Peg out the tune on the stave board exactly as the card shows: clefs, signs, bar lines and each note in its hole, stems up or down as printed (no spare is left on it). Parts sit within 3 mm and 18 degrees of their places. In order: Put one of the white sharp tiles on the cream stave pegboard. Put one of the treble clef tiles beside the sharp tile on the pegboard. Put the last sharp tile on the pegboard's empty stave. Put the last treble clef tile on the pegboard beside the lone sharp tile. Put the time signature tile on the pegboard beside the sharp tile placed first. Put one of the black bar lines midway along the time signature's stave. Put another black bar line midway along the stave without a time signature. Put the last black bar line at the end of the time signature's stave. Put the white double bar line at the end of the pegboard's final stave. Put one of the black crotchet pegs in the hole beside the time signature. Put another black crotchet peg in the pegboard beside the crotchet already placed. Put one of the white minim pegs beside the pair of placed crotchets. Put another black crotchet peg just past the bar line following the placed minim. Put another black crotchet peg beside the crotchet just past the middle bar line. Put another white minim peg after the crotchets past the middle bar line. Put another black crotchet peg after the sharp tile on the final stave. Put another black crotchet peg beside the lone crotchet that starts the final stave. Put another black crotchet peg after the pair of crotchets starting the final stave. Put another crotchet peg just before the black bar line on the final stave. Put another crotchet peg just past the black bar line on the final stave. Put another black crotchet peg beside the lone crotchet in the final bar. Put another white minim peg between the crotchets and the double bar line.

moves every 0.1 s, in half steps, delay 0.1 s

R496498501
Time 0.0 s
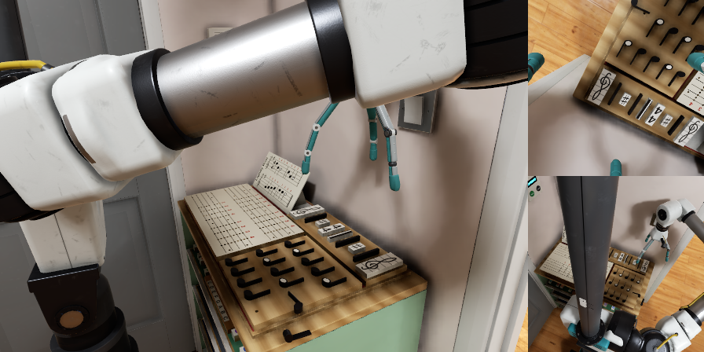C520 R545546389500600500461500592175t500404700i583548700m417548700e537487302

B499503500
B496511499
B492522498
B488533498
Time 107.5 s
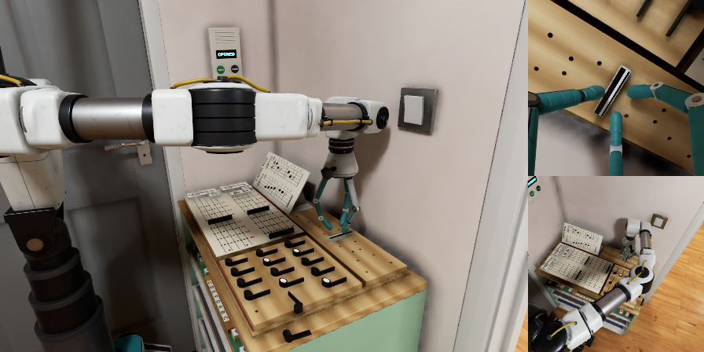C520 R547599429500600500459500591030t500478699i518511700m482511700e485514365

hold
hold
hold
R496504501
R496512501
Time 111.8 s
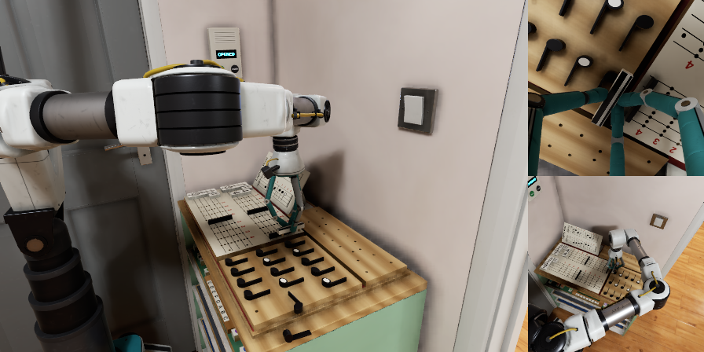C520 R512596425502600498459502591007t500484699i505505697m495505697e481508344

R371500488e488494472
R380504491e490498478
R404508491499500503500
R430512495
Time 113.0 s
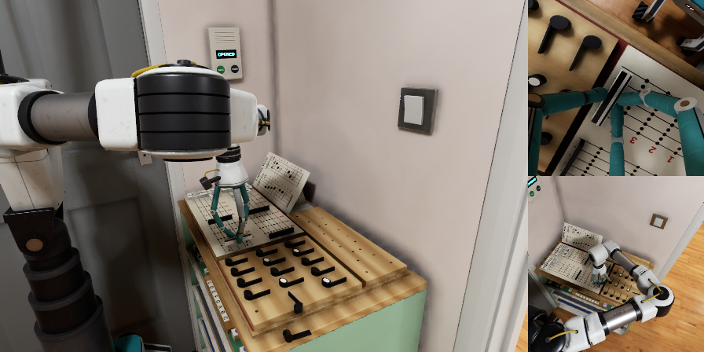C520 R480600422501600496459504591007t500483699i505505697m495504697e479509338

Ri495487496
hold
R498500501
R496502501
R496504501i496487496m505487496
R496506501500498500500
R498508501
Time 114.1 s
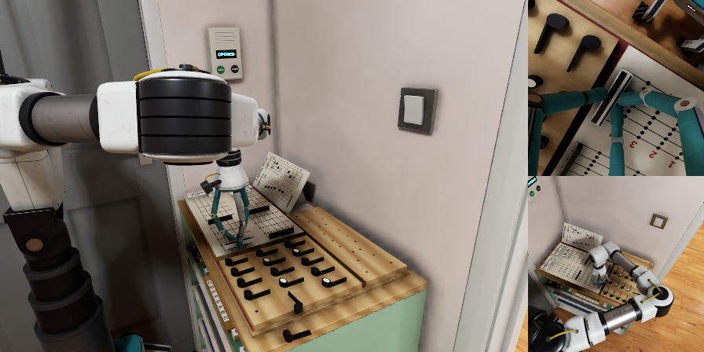C520 R480602422501600496458504591007t500483699i505505697m495504697e479510338

hold
hold
hold
hold
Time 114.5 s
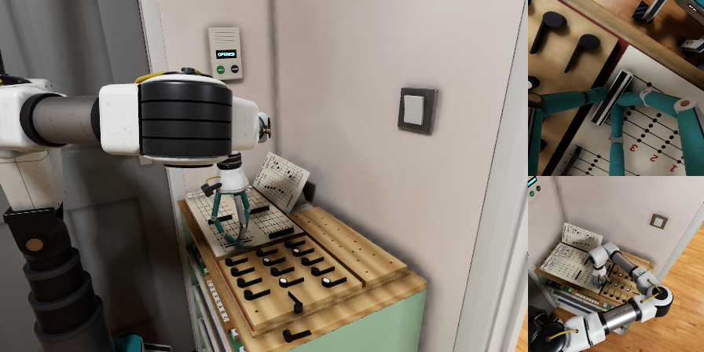C520 R480604422501600496458504591007t500483699i505505697m495504697e479511339

hold
R498500501
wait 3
Rt500514495i496492497m504492497
Rt500505499i499497499m501497499
Rt500499500i501500500m499500500
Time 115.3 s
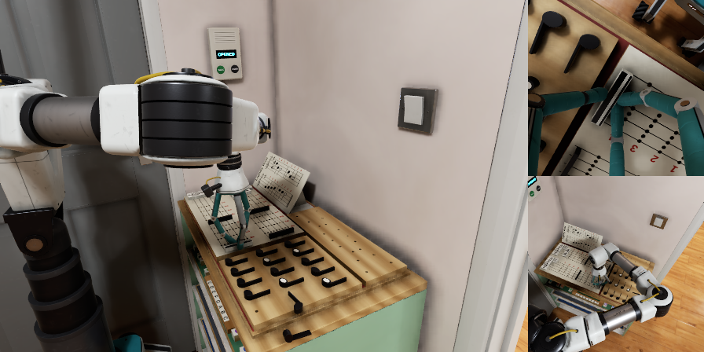C520 R480604422501600496458504591008t500483699i505505697m495505697e479511339

Rt500499500i501500500m499500500
Rt500498500i502500500m498500500
Rt500498500i503501500m498501500
Rt500496499i507503500m493503500
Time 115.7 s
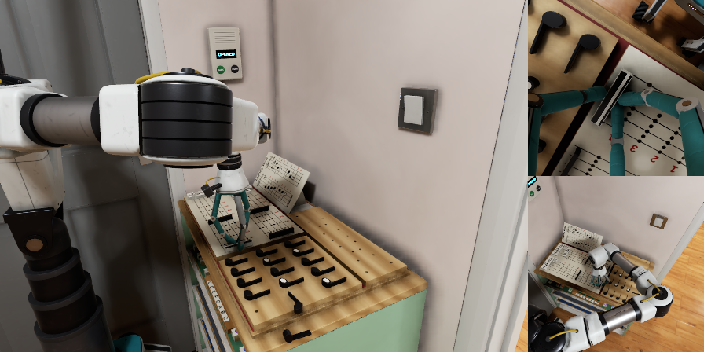C520 R480604422501600496458504591012t500480699i506506697m493506698e479511339

Rt500496500i510504501m490504501
Rt500499500
Rt500502501i505502502
Rm498501501
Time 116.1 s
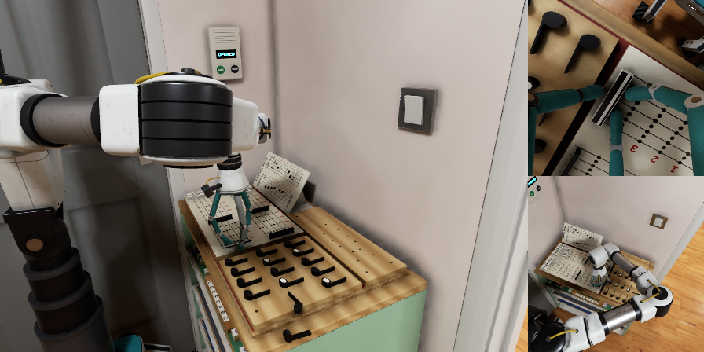C520 R481604422501600496458504591028t500477699i516510698m484510698e479511339

R498494501
R498490501i501500501m499500501
R498482501i501500500
R496476501
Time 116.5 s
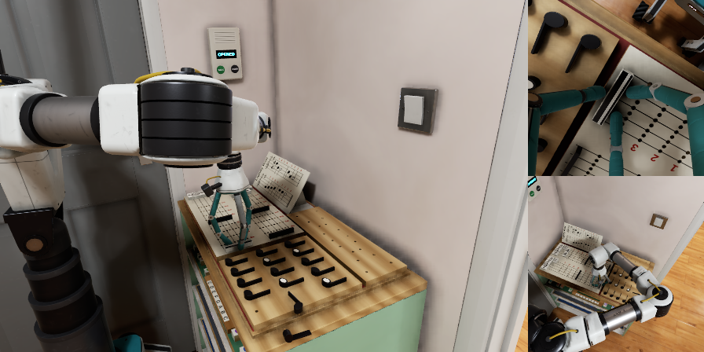C520 R481603422501600496458504591028t500479700i517510700m482510699e479511339

R498472501500498500500
R500472500500490500500t500504500i497498500m503498500
R504474499498470501500t500506500i496497500m505497500
R509480495499448503500i496497500
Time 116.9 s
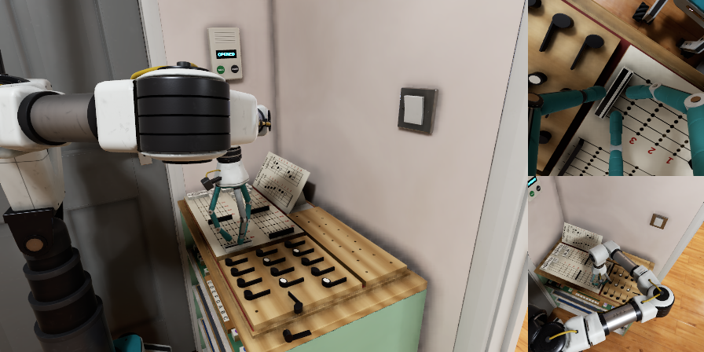C520 R481599422501600496455504589025t500481700i516510700m484509700e478509338

R516488492499418504500t500505498i495497498m506497498e494494487
R521494488499394504500t500501500i499500500m501500500e492496484
R525496487501376504500e491498480
R526498484501366504500i501501501m498501501e490502478
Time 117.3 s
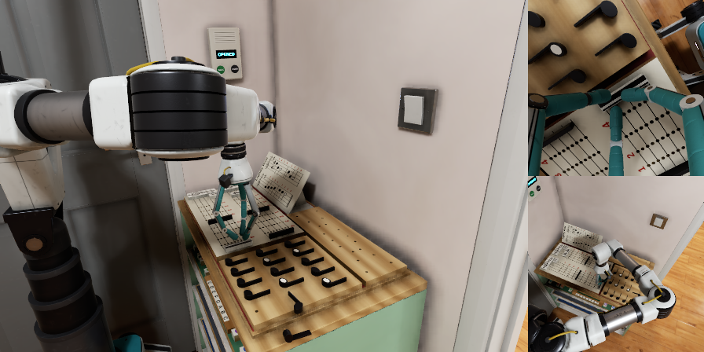C520 R484598420501600496418503558015t500486699i512507699m489507699e478508336

R528498484501362504500e490502476
R528498484501360504500e490502478
R527498486501360502500e491502480
R526498484501360502500e492504482
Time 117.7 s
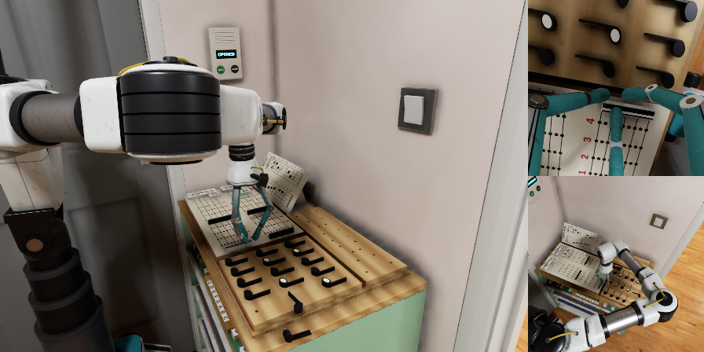C520 R489598418500600498402500481017t500485700i513508699m487508700e476508333

R528496484501360502500e492504482
R528498484501360502500e492504484
R527498486501360502500e493504486
R527500486501362502500e494504487
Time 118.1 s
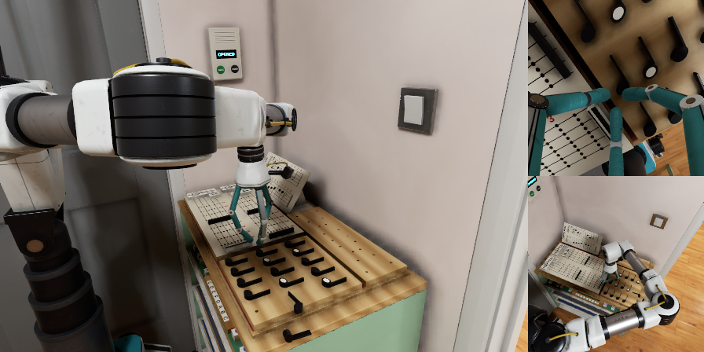C520 R494598415500600499447499415017t500485700i513508699m487508700e475508331

R525504487501370502500e494506487
R523506488502382499500e494508489
R518508490502406499500e494508489
R513506494502432499500
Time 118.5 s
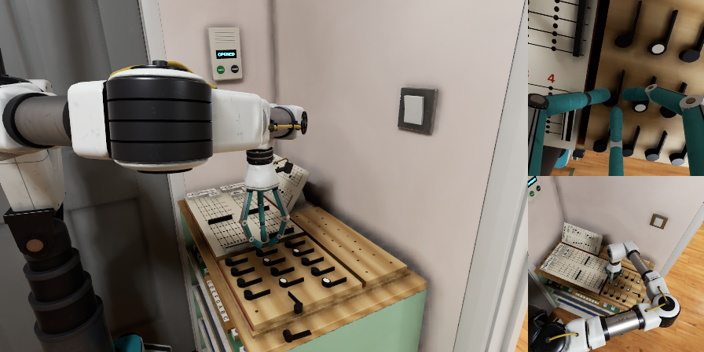C520 R499599412500600500519500402017t500485700i513508699m487508700e474508329

R505504496500462500500
R502504499500482500500
R498502501
hold
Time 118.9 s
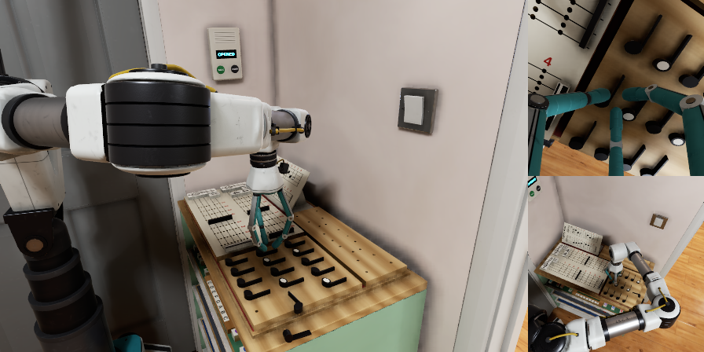C520 R500600412500600500541500409017t500485700i513508699m487508700e474509329

hold
R497504499
R497512499
R497522499
R498524501
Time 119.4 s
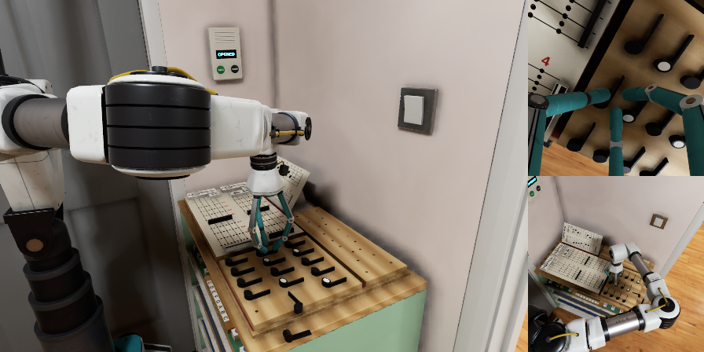C520 R500601411500600500541500409017t500485700i513508699m487508700e474510329

R498520501
R498514501
hold
R496502501
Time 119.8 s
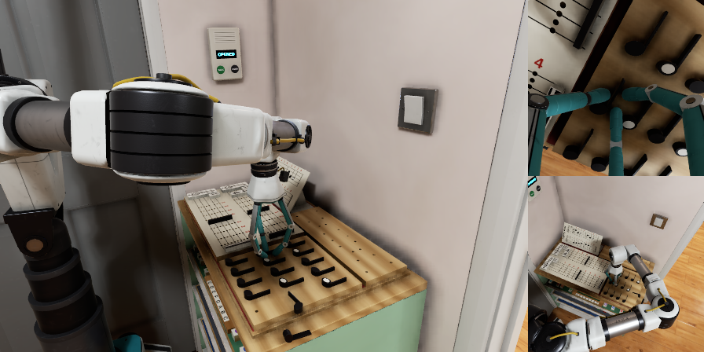C520 R500605411500600500541500409017t500485700i513508699m487508700e474511329

hold
Rt500506500i496498500m504497500
hold
Ri496497500m504497500
Rt500506499i496497500m505498500
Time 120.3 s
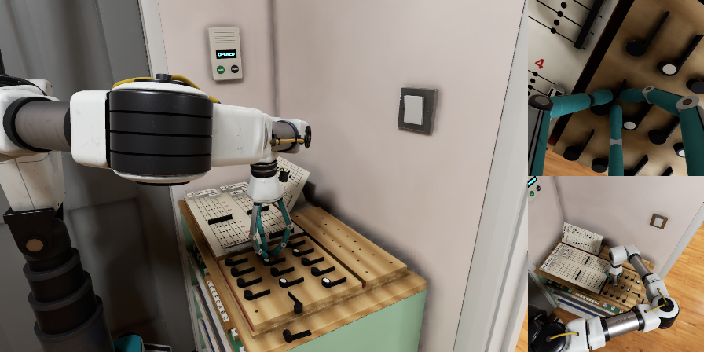C520 R500605412500600500541500409009t500489700i510506699m491505700e474512329

Rt500506499i496497500m504498500
Rt500501500i496497500m505497500
Ri495497500m501499500
Ri494497499
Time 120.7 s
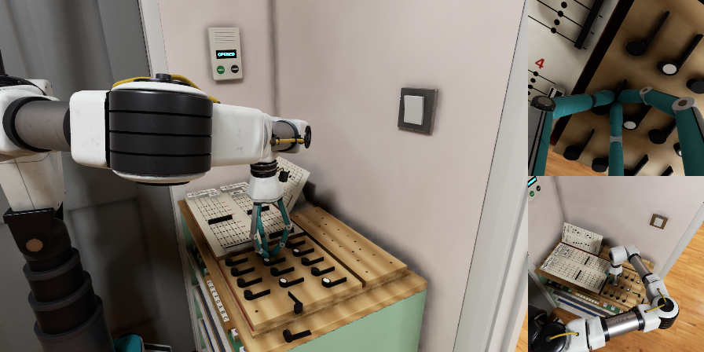C520 R500605411500600500541500409005t500491700i507504700m493504700e474512329

Rt500509497i493496497m508496497
Rt500514495i486492493m515491493
Rt500519493i482489490m520488490
R498500501
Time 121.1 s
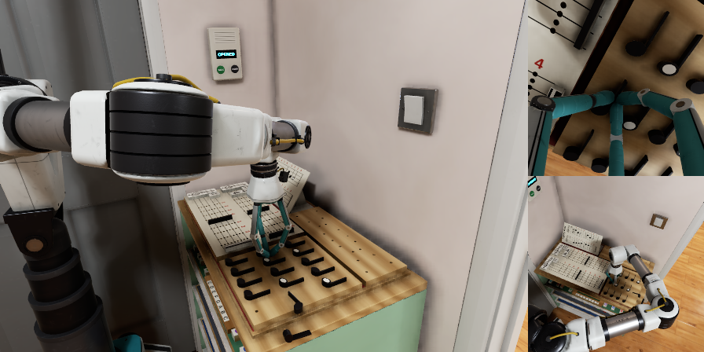C520 R500605412500600500541500409000t500492700i504503699m495503699e474512329

R498498501
R500494500
R502486499
R501474502
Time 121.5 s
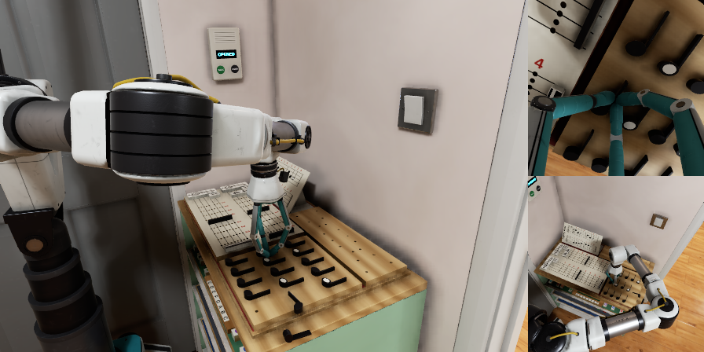C520 R500605411500600500541500409000t500492700i504504699m495503699e474512329

R501464502
R501458502499500498500
R498462501
hold
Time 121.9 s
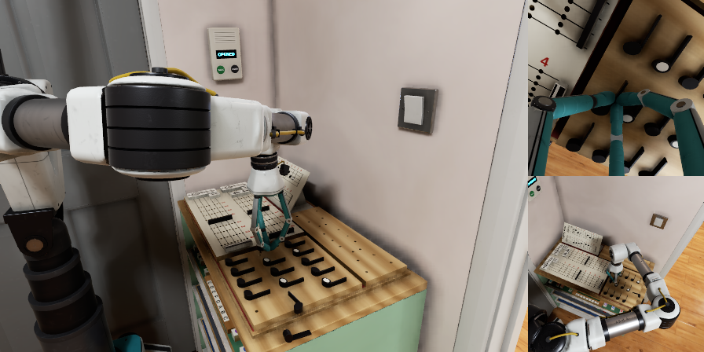C520 R501600411500600500541500409000t500493699i504504699m496503699e474510328

hold
hold
hold
R496496508500504500500
R494494515500512500500
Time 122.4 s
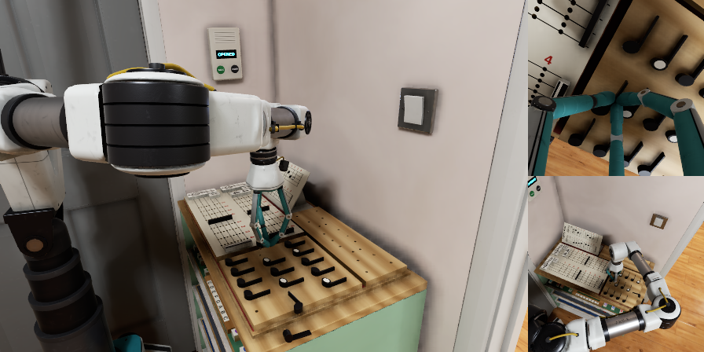C520 R501598411500600500541500409000t500493699i504504699m496503699e474509328

R491492535500532500500
R484490558500552500500e522492545
R478490588499580498500
R470490610499600498500
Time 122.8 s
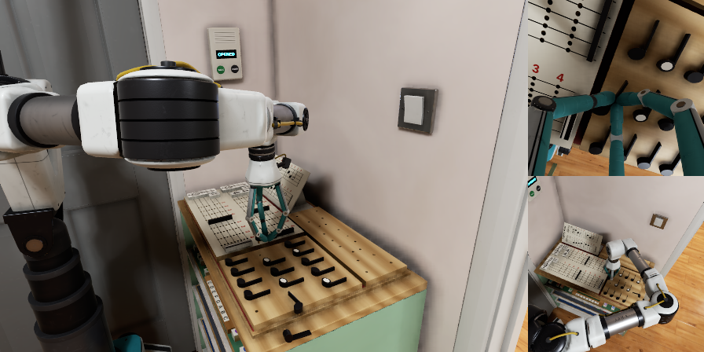C520 R499597418500600500521500402000t500493699i504504699m496503699e476509332

R467490626499614498500
R466492633499622498500
R464494635501624497500e529494621
R464498635501626497500
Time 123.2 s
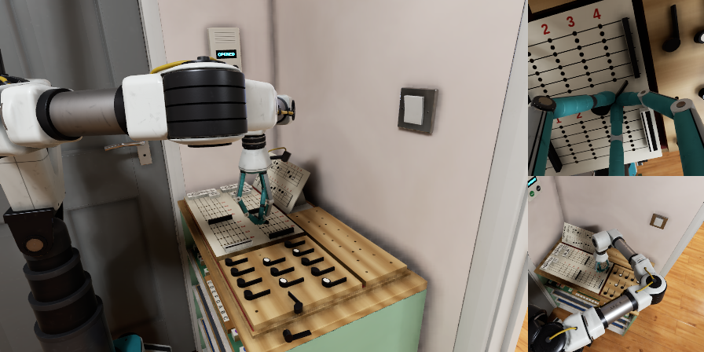C520 R494596439501600499457499410000t500493699i504504699m496503699e483508350

R466498633501626497500
R466498633501626497500
R466498633501626497500
R464498635501626497500
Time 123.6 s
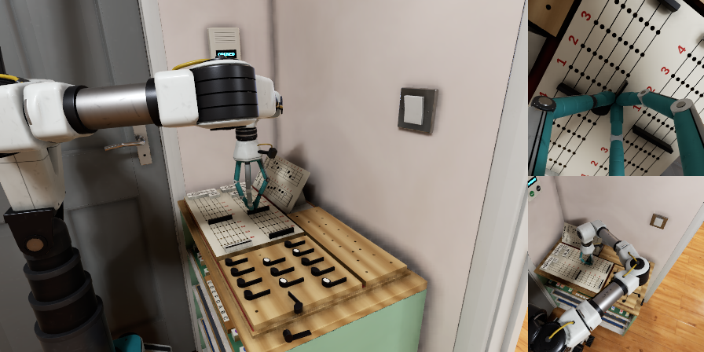C520 R489596461501600498407500462000t500493699i504504699m496503699e486507372

R464498635503626497500
R466498633502624495500e477500629
R466500626502620495500
R469502617502610495500
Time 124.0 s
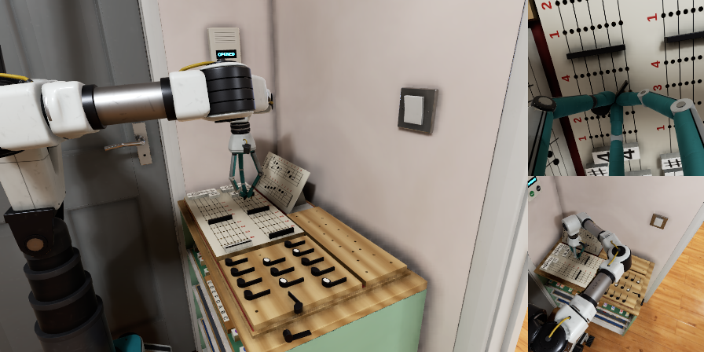C520 R483596484501600498406502534000t500493699i504504699m496503699e484508395

R473506594501590497500
R481512568501566497500
R490514539502538499500
R494514519502518499500
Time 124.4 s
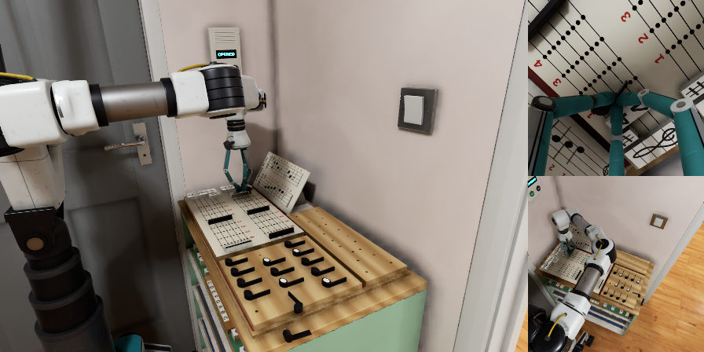C520 R479598500502600497435503576000t500493699i504504699m496503699e478509413

R498512505502506499500
R498508501
R498504501
hold
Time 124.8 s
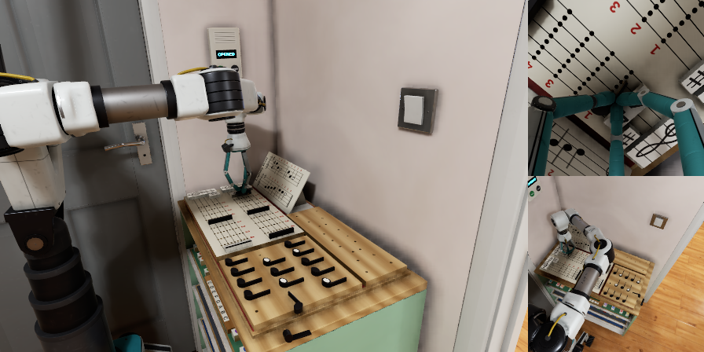C520 R479600501502600498438503579000t500493699i504504699m496503699e477510415

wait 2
R496498501
R496500501500502500500
R496504501
R496506501
R498510501
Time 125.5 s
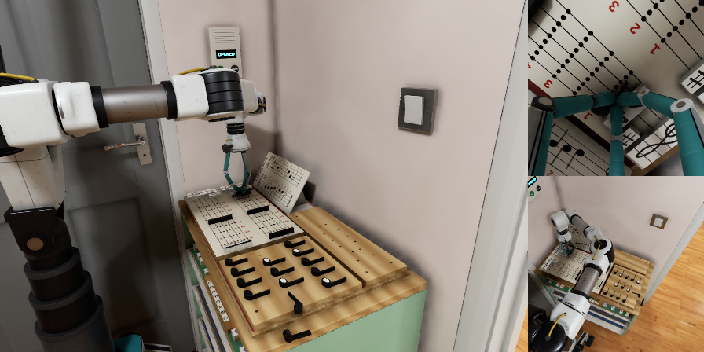C520 R479600501502600498439503579000t500493699i504504699m496503699e477511415

R498512501
hold
hold
R498500501
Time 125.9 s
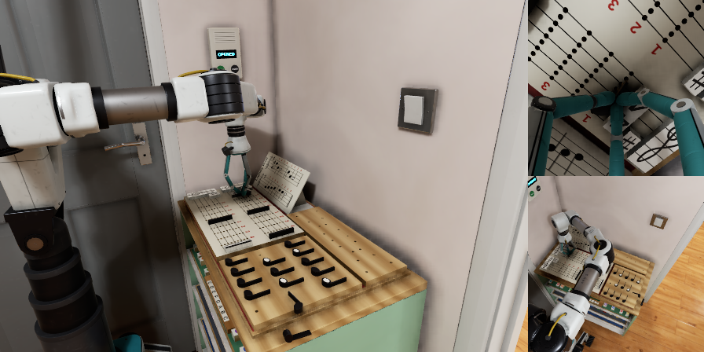C520 R479602501502600498439503579000t500493699i504504699m496504699e477512415

hold
hold
Rt500508497i491494496m509494496
Rt500499500i499500500m500500501
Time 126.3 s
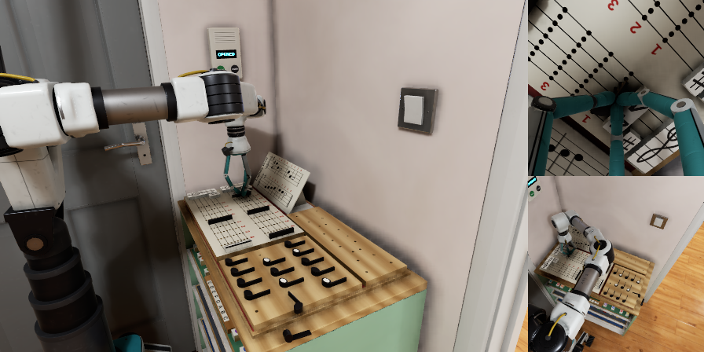C520 R479602501502600498439503579000t500493699i504504699m496504699e477512415

Ri501500500m499500500
Rt500499500i501500500m498500500
Rt500498500i501501500m498501500
Rt500498500i502501500m497501500
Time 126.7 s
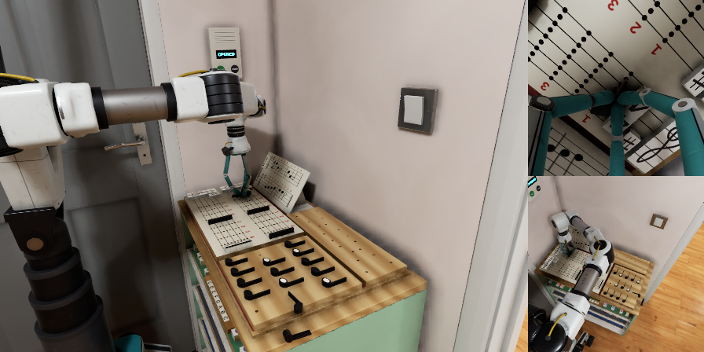C520 R479602501502600498439503579003t500491700i506505700m495505699e477512415

Rt500496499i503502499m495502500
Rt500498499m494503500
Rt500499500
Rm495503501
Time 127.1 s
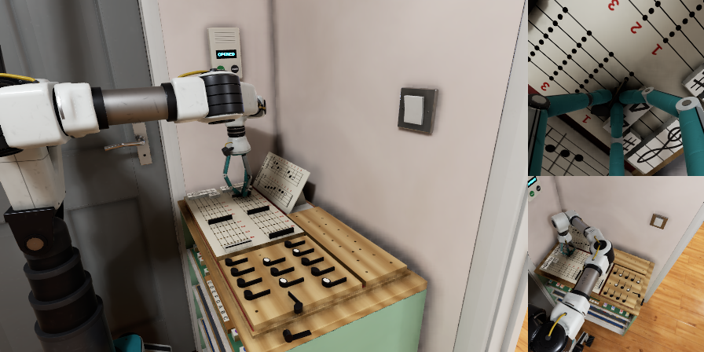C520 R479603501502600498439503579009t500487699i509507699m493505698e477512415

R496494501
R496484501
R496476501
R498474501
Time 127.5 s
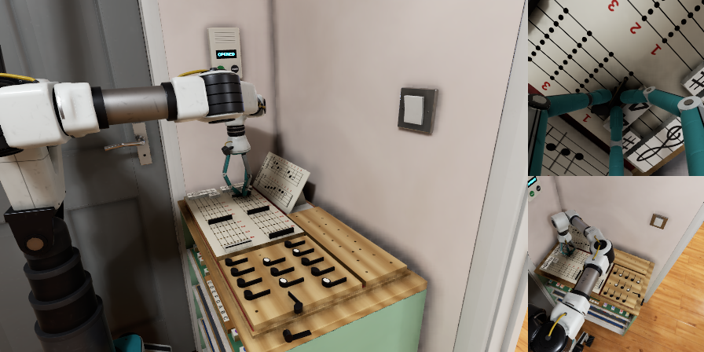C520 R479601501502600498439503579013t500487700i509507699m489507699e477512415

R503478501t500505500i498497501m502498501
R513486502501500502500m503497500
R522494501t500505500m504497500
R526498502503500503500t500505500i496497500m505497500
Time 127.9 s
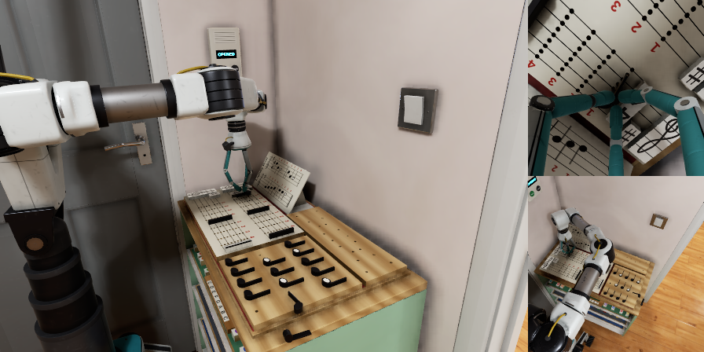C520 R480598501501600498439502579006t500492700i508505700m490506700e477510414

R522500501t500505500i496497500
R513500502i496497500m504497500
R504506501500504500500t500501499i499499499m501499499
R501512502500514500500t500506498i493496497m507496497
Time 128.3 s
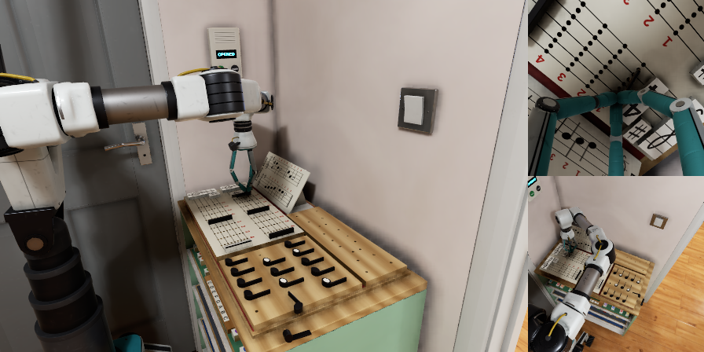C520 R484598501500600500439500579000t500495700i506503700m494504700e478511414

R498516501500524500500
R498520501500532500500t500509497i490494496m509495496
R498522501500530500500t500513495i484490493m515490493
R498520501499522498500t500516493i480487490m520488491
